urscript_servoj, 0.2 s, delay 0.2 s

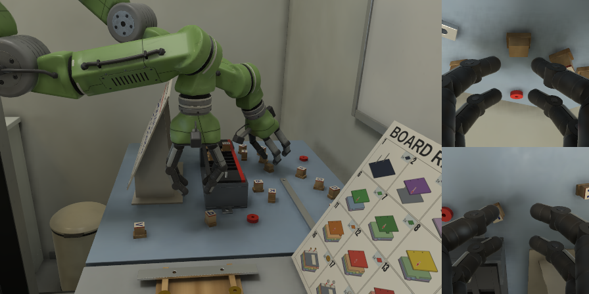R joints 5 -18 40 79 136 127 -49, 433 -227 106, 0 1 -100, -100 1 0, 29, tips 18 -22 146, 18 22 147, -18 22 147, -18 -22 147. L joints -23 33 8 33 -10 -67 -9, 664 55 51, 44 24 -86, -47 89 1, 28, tips 18 22 147, 18 -22 147, -18 -22 146, -18 22 147. Torso joints 831. Base. Camera 405 -883 434, 11 93 -36, 99 -11 2
servoj([0.0872, -0.3127, 0.6954, 1.3869, 2.3681, 2.2080, -0.8594]) # right
rq_move(197) # right
set_thumb([0.018, -0.022, 0.146]) # right
set_index([0.018, 0.022, 0.147]) # right
set_middle([-0.018, 0.022, 0.147]) # right
set_ring([-0.018, -0.022, 0.147]) # right
servoj([-0.4047, 0.5777, 0.1335, 0.5711, -0.1726, -1.1633, -0.1540]) # left
rq_move(198) # left
set_thumb([0.018, 0.022, 0.147]) # left
set_index([0.018, -0.022, 0.147]) # left
set_middle([-0.018, -0.022, 0.146]) # left
set_ring([-0.018, 0.022, 0.147]) # left
set_torso([0.831])
set_base([0.000, 0.000, 0.0000])

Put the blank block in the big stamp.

servoj([0.1852, -0.5184, 0.6483, 1.5464, 2.4010, 2.0471, -0.8990]) # right
rq_move(198) # right
set_middle([-0.018, 0.022, 0.146]) # right
servoj([-0.4030, 0.5742, 0.1318, 0.5732, -0.1772, -1.1520, -0.1575]) # left
set_index([0.018, -0.022, 0.146]) # left
set_ring([-0.018, 0.022, 0.146]) # left
